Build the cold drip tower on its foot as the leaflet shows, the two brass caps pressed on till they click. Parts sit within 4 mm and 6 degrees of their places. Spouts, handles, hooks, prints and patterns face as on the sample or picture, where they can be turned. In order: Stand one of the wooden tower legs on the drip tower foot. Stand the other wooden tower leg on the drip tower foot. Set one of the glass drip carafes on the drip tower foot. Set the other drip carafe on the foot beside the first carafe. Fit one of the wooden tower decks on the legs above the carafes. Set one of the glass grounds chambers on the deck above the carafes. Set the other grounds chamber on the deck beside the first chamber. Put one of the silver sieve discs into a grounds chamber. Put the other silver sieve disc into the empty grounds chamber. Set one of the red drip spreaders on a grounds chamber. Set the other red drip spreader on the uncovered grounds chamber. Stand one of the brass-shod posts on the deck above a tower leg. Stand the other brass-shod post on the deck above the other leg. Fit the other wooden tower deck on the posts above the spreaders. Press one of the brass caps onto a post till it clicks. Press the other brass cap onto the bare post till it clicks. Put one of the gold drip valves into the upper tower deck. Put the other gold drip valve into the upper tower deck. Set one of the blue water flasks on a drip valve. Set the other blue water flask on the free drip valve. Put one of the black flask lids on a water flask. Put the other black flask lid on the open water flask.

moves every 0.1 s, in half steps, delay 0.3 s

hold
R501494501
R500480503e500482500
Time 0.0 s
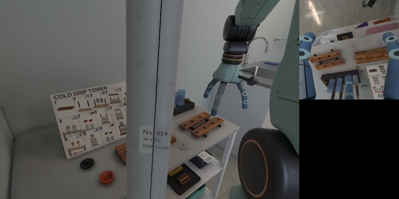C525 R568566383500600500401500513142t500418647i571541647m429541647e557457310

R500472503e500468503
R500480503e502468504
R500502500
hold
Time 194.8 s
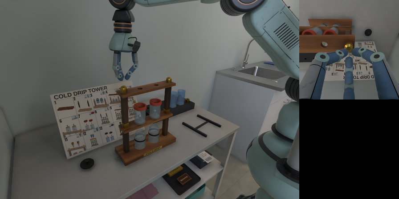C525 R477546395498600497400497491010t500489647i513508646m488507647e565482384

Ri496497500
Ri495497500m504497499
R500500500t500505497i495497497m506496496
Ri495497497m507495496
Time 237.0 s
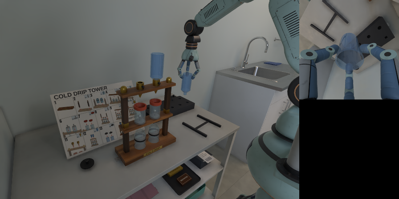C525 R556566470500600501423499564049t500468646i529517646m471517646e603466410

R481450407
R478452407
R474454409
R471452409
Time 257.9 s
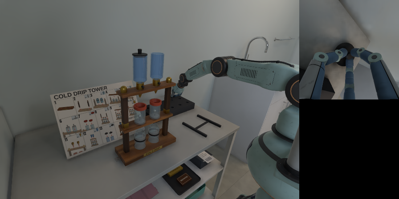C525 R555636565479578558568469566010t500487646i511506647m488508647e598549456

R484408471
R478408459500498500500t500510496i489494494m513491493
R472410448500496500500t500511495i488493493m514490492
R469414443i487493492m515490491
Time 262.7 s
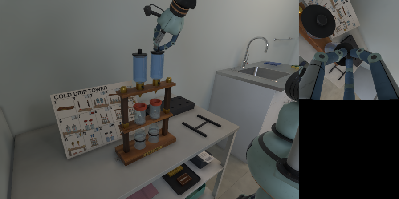C525 R509522417464578551548469582009t500487647i509505646m488508647e616453377

hold
R499498501t500505498i498499499m506495497
Rt500501500i499500500m501500500
R499498501t500498500i502501500m498501500
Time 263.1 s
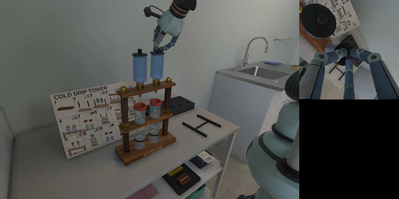C525 R509522417464578551548469582010t500487647i509505646m487508647e616453377

Rt500496500i504502500m496502500
Rt500490499i511506500m492504499
hold
Rt500495500i507504500m496502499
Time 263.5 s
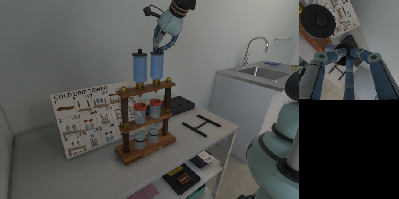C525 R509522418464578551548469582013t500485647i510506647m486509648e616453377

Rt500499500
R500492500
R500480500
R500468500500496500500
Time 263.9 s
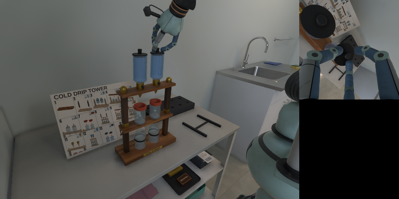C525 R509522418464578551548469582030t500476647i520511647m480512647e616453377

R500460497500490500500
R504460493500482500500t500488500i511507500m490506500
R507464487500472500500t500480500i517510500m483510500
R511468480500466500500m484509500
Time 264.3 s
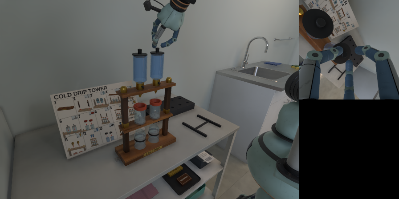C525 R509517418463578550547469583030t500477647i520511647m480512646e617453377

R515474473500466500500
R516478469500464500500m496502500
R519484463500464500500
R520490459500464500500
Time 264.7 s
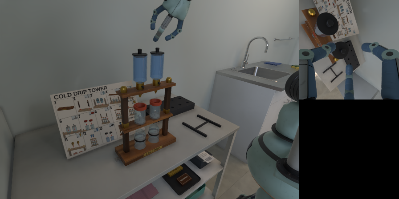C525 R511509414453578541528469591065t500458647i535520647m465520647e624452376

R520496456499464501500
R519502457499464501500
R518510461499464499500
R515514467500464497500
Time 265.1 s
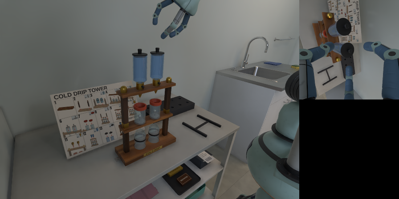C525 R515506405443578527503468595069t500457647i537521647m463522647e634451375

R512516476499464499500
R508516483500466500500
R505512491500472500500
R503508494500480500500
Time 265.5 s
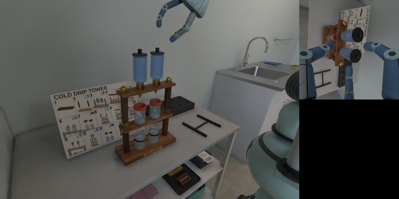C525 R518508397438578512478469592069t500457647i537521647m463521647e641451373

hold
hold
hold
hold
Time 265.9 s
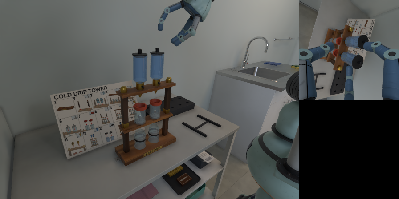C525 R519511394437578500461468587069t500457647i537521647m463522647e642451372

hold
hold
hold
hold
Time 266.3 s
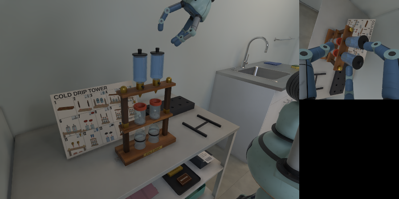C525 R519511394437578500461468587069t500457647i537521647m463522647e642451372

hold
hold
hold
hold
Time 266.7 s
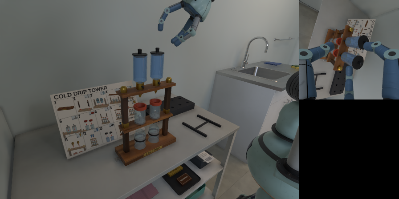C525 R519511394437578500461468587069t500457647i537521647m463522647e642451372

done
